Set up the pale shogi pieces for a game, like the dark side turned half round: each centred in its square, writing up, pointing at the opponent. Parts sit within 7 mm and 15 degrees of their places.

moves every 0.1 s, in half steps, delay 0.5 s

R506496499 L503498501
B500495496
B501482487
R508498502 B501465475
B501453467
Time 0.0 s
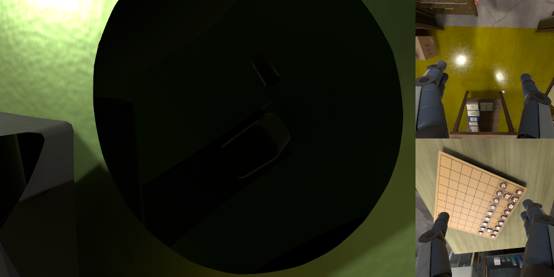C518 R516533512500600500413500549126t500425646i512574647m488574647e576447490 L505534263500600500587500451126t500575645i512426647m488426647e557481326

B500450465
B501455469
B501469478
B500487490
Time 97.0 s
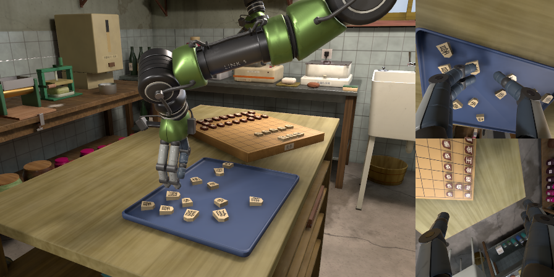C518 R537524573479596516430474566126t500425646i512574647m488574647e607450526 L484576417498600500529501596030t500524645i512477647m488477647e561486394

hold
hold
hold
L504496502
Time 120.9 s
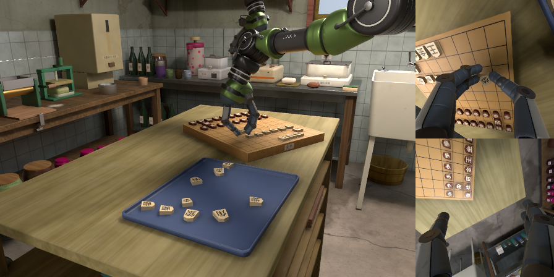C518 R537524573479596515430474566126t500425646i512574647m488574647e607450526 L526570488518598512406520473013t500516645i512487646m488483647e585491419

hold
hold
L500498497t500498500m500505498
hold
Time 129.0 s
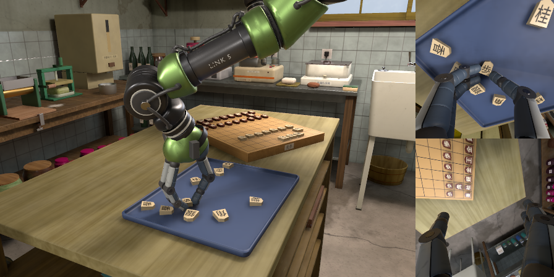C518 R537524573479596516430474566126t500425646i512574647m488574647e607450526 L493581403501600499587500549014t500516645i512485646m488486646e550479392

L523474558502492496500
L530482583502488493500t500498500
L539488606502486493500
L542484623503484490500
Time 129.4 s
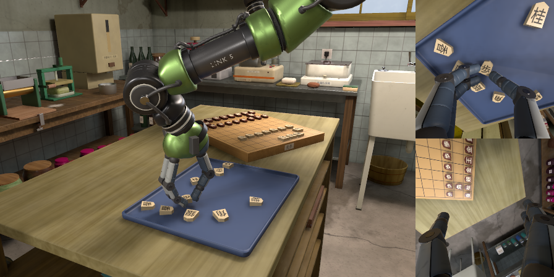C518 R537524573479596516430474566126t500425646i512574647m488574647e607450526 L493579404500600499587500549014t500516644i512484647m488486646e553481392

L548478634504482489500
L550472640504480489500
L552468643506480491500
L551472644507480490500
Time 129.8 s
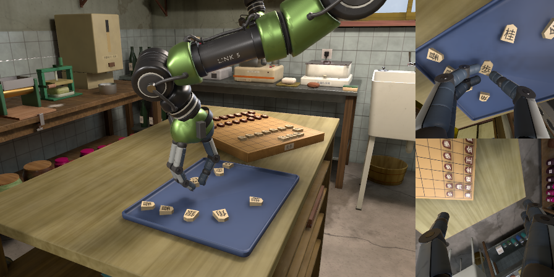C518 R537524573479596516430474566126t500425646i512574647m488574647e607450526 L497575414503600499585498552014t500516645i512484647m488486646e559485395

L551482644507478490500
L550490640507478490500t500497499i500505498m500501500
L549494636507478490500t500496499
L544496622507480492500
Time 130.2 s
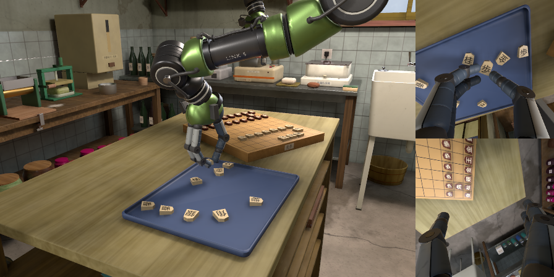C518 R537524573479596516430474566126t500425646i512574647m488574647e607450526 L504571437509600501579492561014t500516645i512484647m488486646e563486402

L538496607507480492500m500501500
L531502584506484495500
L524510562505488496500
L514520539503492498500t500497499
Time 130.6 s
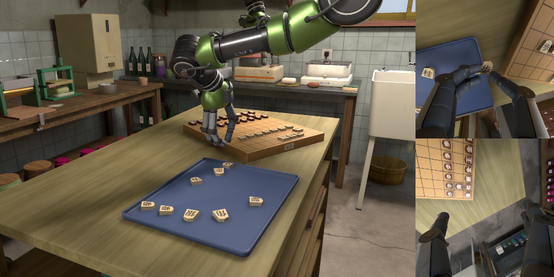C518 R537524573479596516430474566126t500425646i512574647m488574647e607450526 L513568462515599506570486570013t500516645i512485647m488487646e566486409

L508526521t500498499m500499500
L504526509
L504520502i500504499
L504512499
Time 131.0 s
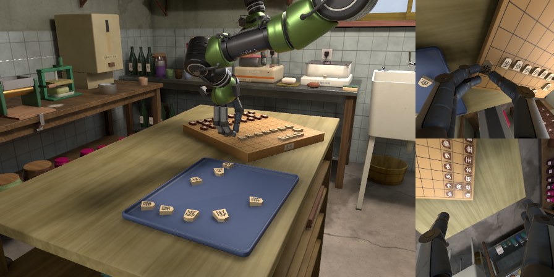C518 R537524573479596516430474566126t500425646i512574647m488574647e607450526 L519568481518598510561481577012t500516645i512484647m488488646e566484417

hold
hold
hold
hold
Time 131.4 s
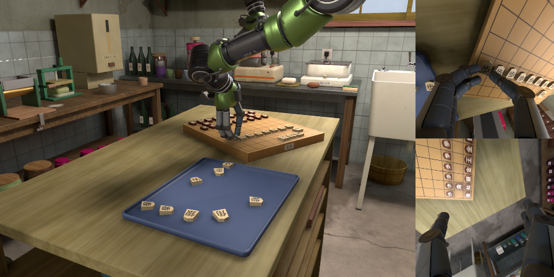C518 R537524573479596516430474566126t500425646i512574647m488574647e607450526 L520573485519597512558479578013t500516645i512485646m488487646e563481421

hold
L500498497
hold
L500496497
hold
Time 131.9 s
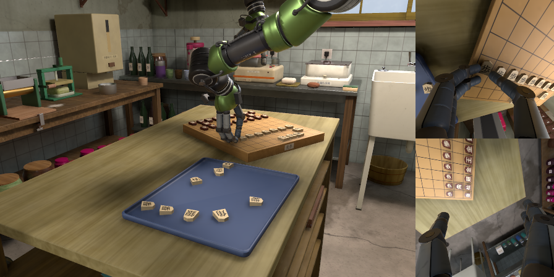C518 R537524573479596516430474566126t500425646i512574647m488574647e607450526 L521574485519598512559479578013t500516645i512484647m488487646e562480422

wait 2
Lt500498500i500503499
Lt500499500i500501500
Lt500501500i500499500m500499500
L503496498501502502500t500502500i500498500m500497500
L503486498501500502500t500504500i500497500m500496500
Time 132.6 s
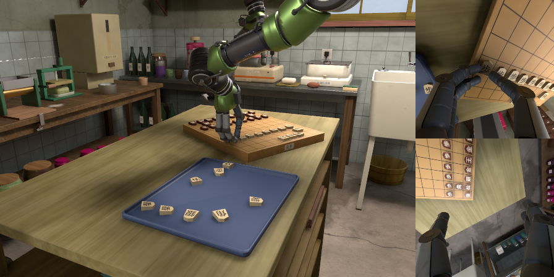C518 R537524573479596515430474566126t500425646i512574647m488574647e607450526 L520574485519598512559479578013t500516645i512484647m488487646e562480422

L502474496t500505500i500496500m500495500
L502464489498506501500t500506500i500494500m500493501
L498460477497516502500
L492472459496534505500m500496501
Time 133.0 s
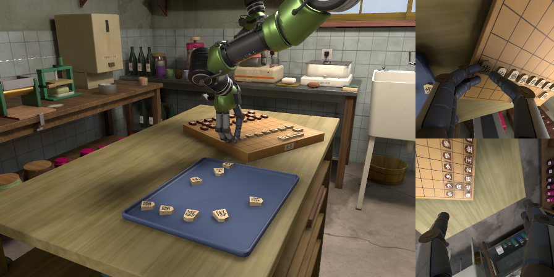C518 R537524573479596515430474566126t500425646i512574647m488574647e607450526 L520574485519598512559479578014t500516646i512484647m488487646e562480422

L484486442497552510500
L477496420495572514500
L472500403496586518500m500499500
L471502392499594518500
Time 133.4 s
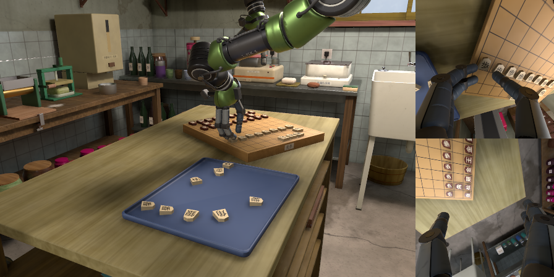C518 R537524573479596515430474566126t500425646i512574647m488574647e607450526 L520570484518598512560480577026t500523646i512478647m488480646e564483420

L473504390502594519500
L478516397502584516500
L481528412501572514500
L485536434501556512500
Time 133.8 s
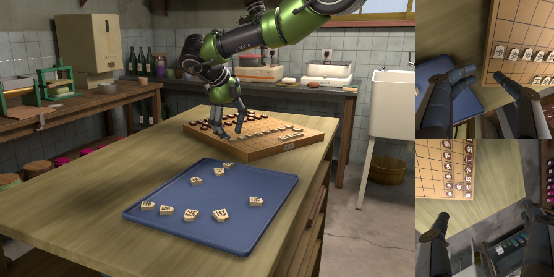C518 R537524573479596515430474566126t500425646i512574647m488574647e607450526 L517568473514599504583486554030t500524646i512476647m488478647e563482419

L490534453502540509500
L494526469501524504500
L497514482500514503500
hold
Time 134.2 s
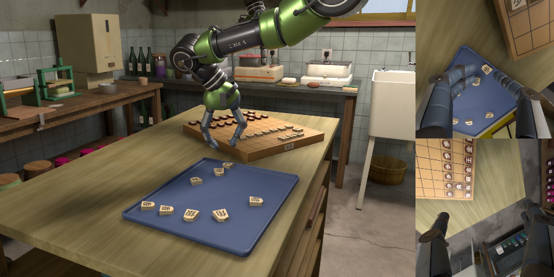C518 R537524573479596516430474566126t500425646i512574647m488574647e607450526 L512570455504600501600496504030t500524646i512476647m488477647e562483415

hold
hold
hold
hold
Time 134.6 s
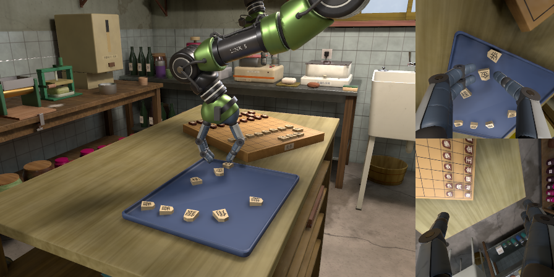C518 R537524573479596515430474566126t500425646i512574647m488574647e607450526 L509576447500600502598500481030t500524646i512476647m488477647e562483413

L504512499
L504526499
L504530499
L504524499
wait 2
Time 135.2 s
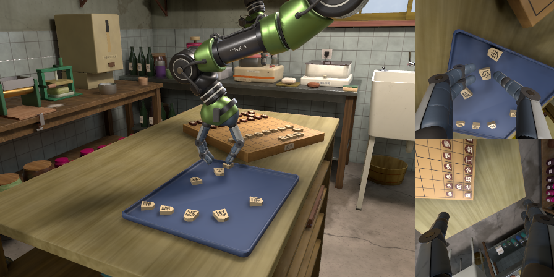C518 R537524573479596516430474566126t500425646i512574647m488574647e607450526 L509576447500600501598501479030t500524646i512476647m488477647e562483414

L503500498
hold
Lt500501500
hold
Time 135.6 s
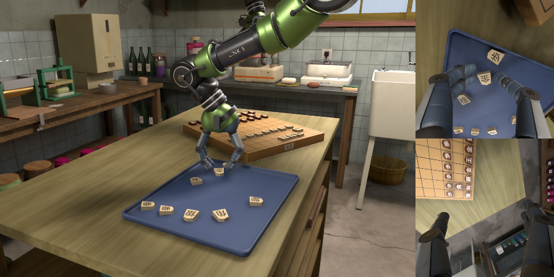C518 R537524573479596516430474566126t500425646i512574647m488574647e607450526 L509581447500600501598501479030t500524646i512476647m488477647e559480416

Lt500496500i500505500m500504500
L503500498500502500500i500506500m500505500
Lm500505500
Lt500495500i500505500m500505500
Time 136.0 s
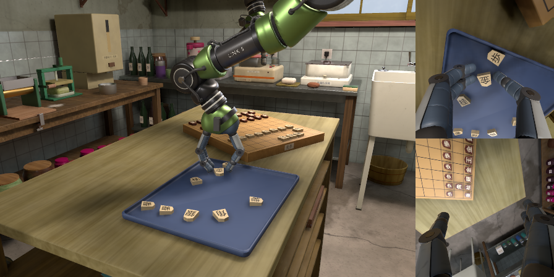C518 R537524573478596516430474566126t500425646i512574647m488574647e607450526 L509581447500600501598501479030t500524645i512476647m488477647e558480416

L502502499501502502500t500498499i500502499m500502499
Lt500495499i500504499m500503499
L502502499500504500500
hold
L502498499m500503499
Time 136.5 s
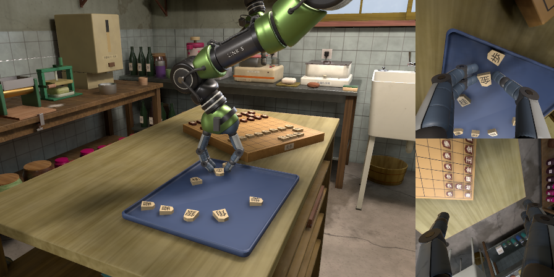C518 R537524573479596516430474566126t500425646i512574647m488574647e607450526 L509581447500600501598500478024t500522645i512480647m488480647e557479416

L503488498501498502500
L503476498502496503500
L507464500507500512500i500501500m500504499
L512456503512508523500t500498500
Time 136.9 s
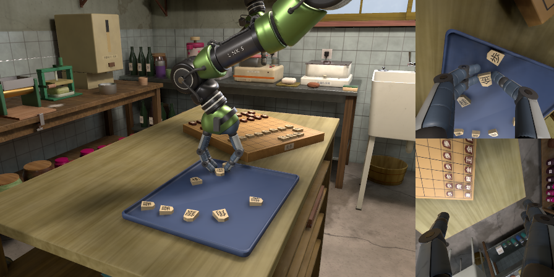C518 R537524573478596516430474566126t500425646i512574647m488574647e607450526 L509581447500600501597500477019t500520645i512484646m488483646e557479416

L523452508516522531500
L529448516512538533500
L538454524507556530500t500497499
L545464534500570527500t500496499
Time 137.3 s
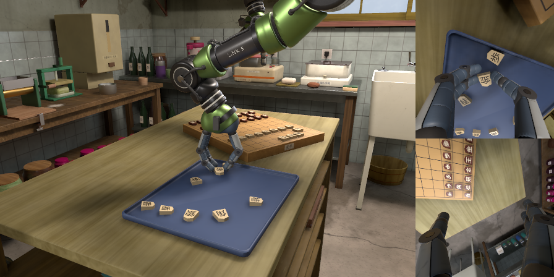C518 R537524573479596515430474566126t500425646i512574647m488574647e607450526 L509580447500600501597500477017t500518645i512486646m488482646e559481415

L550476540494582522500m500505499
L554488545489592518500t500497499m500504500
L555494546485596514500
L558500547483598508500t500498499m500505499
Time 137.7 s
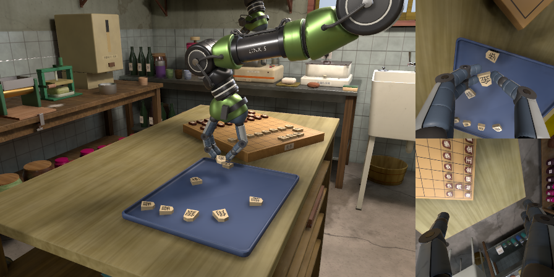C518 R537524573479596516430474566126t500425646i512574647m488574647e607450526 L511572449485598510593517468017t500519646i512486646m488483646e576491408

L558500547485600504500
L558502547486600501500
L556500545488600501500
L555500546492600499500
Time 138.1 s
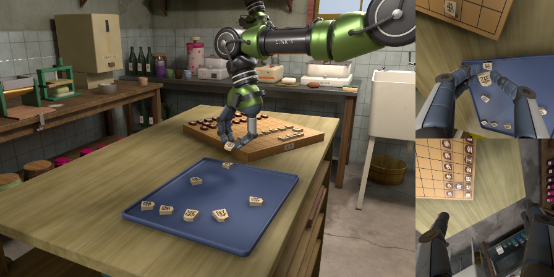C518 R537524573479596515430474566126t500425646i512574647m488574647e607450526 L519567455477596517565528430017t500518645i512486646m488482647e588495406

L556500545493602498500
L556500548494602495500
L556500545496600495500
L554498545499596496500
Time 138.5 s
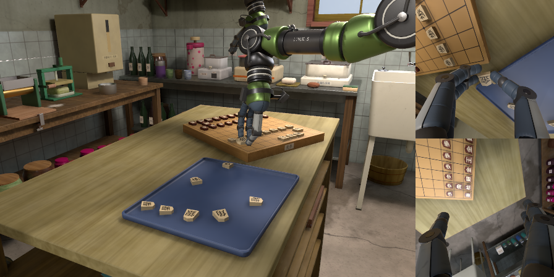C518 R537524573479596515430474566126t500425646i512574647m488574647e607450526 L529568464485597520513522403017t500518645i512486646m488482647e593496407

L547498540501588494500
L541496534504576495500
L533502528504560495500
L527512520503546498500
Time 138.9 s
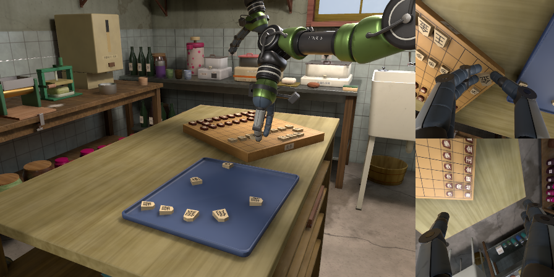C518 R537524573479596515430474566126t500425646i512574647m488574647e607450526 L537568471497598520462517409017t500518645i512486646m488482647e597497406

L517522512502530499500
L511528504502518499500
L506526501
L503522500
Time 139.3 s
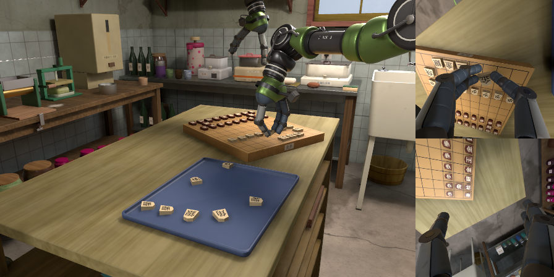C518 R537524573479596515430474566126t500425646i512574647m488574647e607450526 L547568480512598516417519448017t500518645i512486646m488482647e599497406

L500514500500500500500
L502506499
hold
L502498499
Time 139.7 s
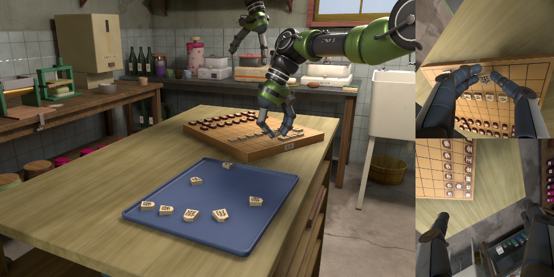C518 R537524573479596515430474566126t500425646i512574647m488574647e607450526 L551571483517598514407520468017t500518645i512486646m488482647e599497406

hold
hold
hold
hold
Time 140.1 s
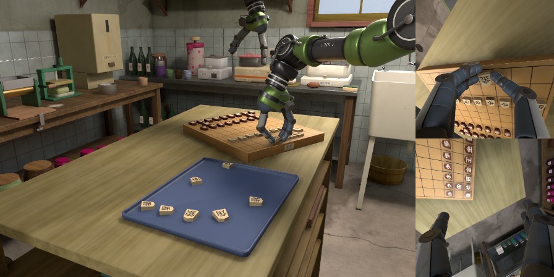C518 R537524573479596515430474566126t500425646i512574647m488574647e607450526 L551574483517598514407521469017t500518645i512486646m488482647e599497407

L500500500
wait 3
L500498497t500499500m500504499
Lm500501500
L500498497500498500500t500501500i500499500m500499500
L502498499t500502500i500497500m500498500
L502488499t500504500i500496500m500497500
L500476497t500505500i500495500m500496500
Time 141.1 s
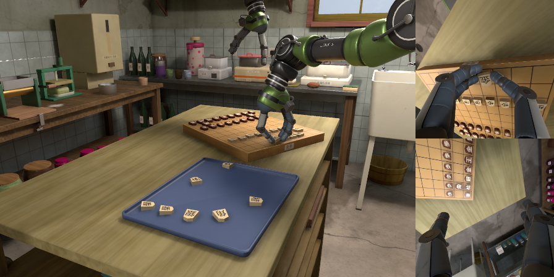C518 R537524573479596515430474566126t500425646i512574647m488574647e607450526 L551574483517598514407521469017t500518645i512486646m488482647e599497407

L496464488500496500500i500493501m500496500
L489462476498488501500
L475472454498472501500m500499499
L461486434497458502500i500498500
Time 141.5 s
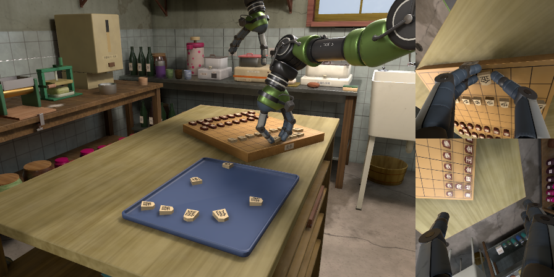C518 R537524573479596515430474566126t500425646i512574647m488574647e607450526 L551574483517598514407521468019t500519645i512486646m488481647e599497407

L446496411495440504500
L437500392494428505500
L429502378491416504500
L423502370490410503500
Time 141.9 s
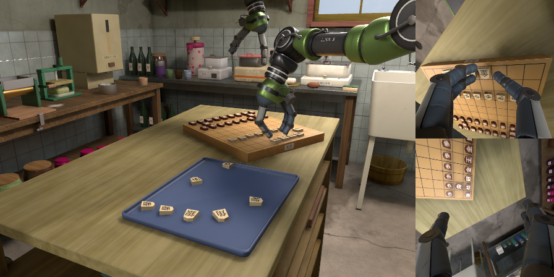C518 R537524573478596515430474566126t500425646i512574647m488574647e607450526 L550569481516598514409520465030t500524646i512478647m488477647e599497405

L420502367488406501500
L418504367488404501500
L418512367487402500500
L418522367489402498500
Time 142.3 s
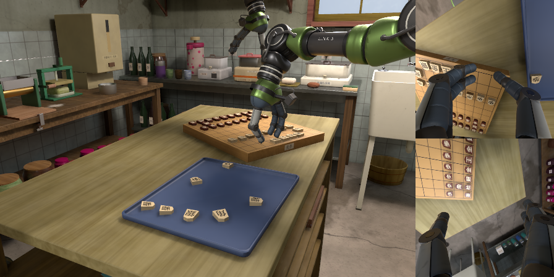C518 R537524573478596515430474566126t500425646i512574647m488574647e607450526 L540568465509598516427518434030t500524646i512477647m488477647e600498401

L418528367489404496500
L418530367491406494500
L420524370491410494500
L425516376492414493500
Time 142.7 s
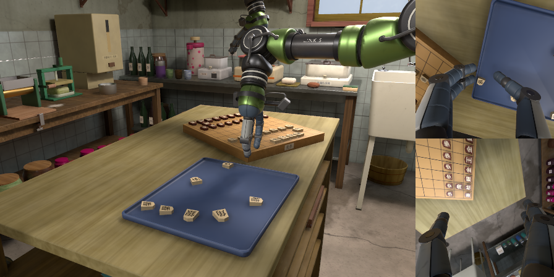C518 R537524573478596515430474566126t500425646i512574647m488574647e607450526 L526569443500599513474512404030t500524646i512477647m488477647e598498399

L433508390494426495500
L445504406495438494500
L460504430496454495500
L473502450498468497500
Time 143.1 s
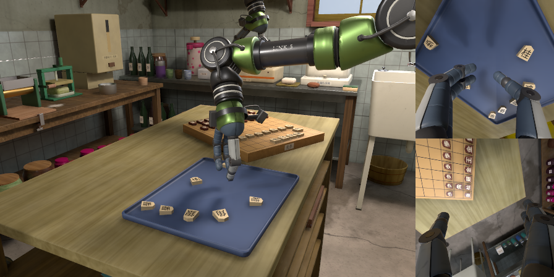C518 R537524573478596515430474566126t500425646i512574647m488574647e607450526 L513573423497600507524508403030t500524646i512477647m488477647e587496400

L483500470497480500500
L491498484
L498498494500496500500
hold
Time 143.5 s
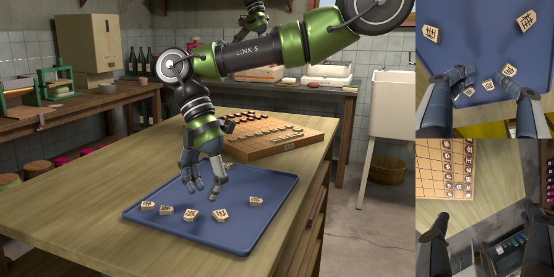C518 R537524573479596516430474566126t500425646i512574647m488574647e607450526 L499576401500600502568502427030t500524646i512477647m488477647e570490398

hold
hold
hold
hold
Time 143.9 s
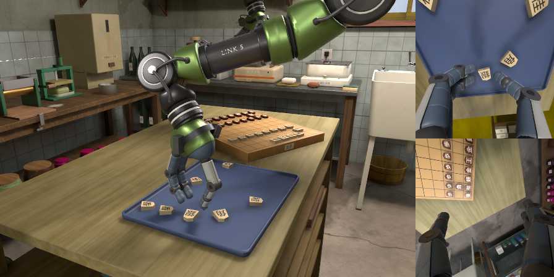C518 R537524573479596516430474566126t500425646i512574647m488574647e607450526 L496576396500600501577501436030t500524646i512477647m488477647e562486396

L504496502
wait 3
L503512500
L503526500
L503530500
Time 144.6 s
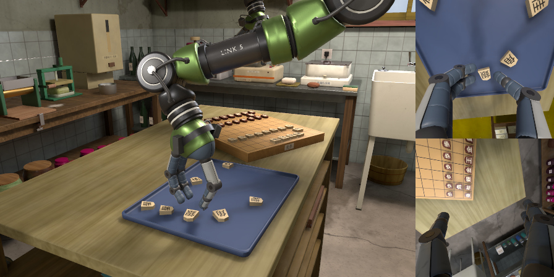C518 R537524573479596516430474566126t500425646i512574647m488574647e607450526 L496576396501600502577501436030t500524646i512477647m488477647e561486396

L501524502
hold
hold
hold
hold
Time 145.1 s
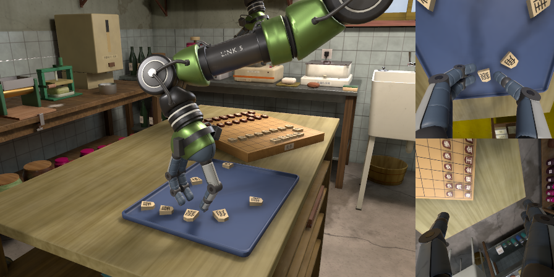C518 R537524573479596516430474566126t500425646i512574647m488574647e607450526 L496578396501600502577501436030t500524646i512477647m488477647e560486396

Lt500495500i500505500m500505500
L504500499500502500500
Lt500495500i500505500m500505500
L503502500t500499500i500501500m500501500
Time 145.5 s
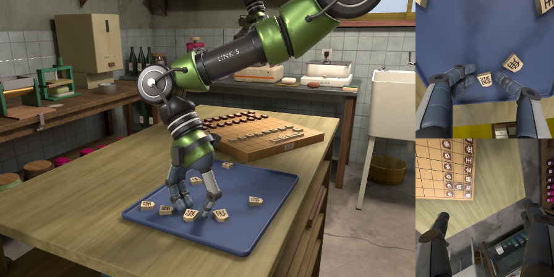C518 R537524573479596516430474566126t500425646i512574647m488574647e607450526 L496581396501600502577501436030t500524645i512477647m488477647e558484396

L503502500500502500500t500496499i500503499m500503499
Lt500495499i500503499m500503499
L503502500501504502500
L502498499
L502488499501500502500i500501500m500503499
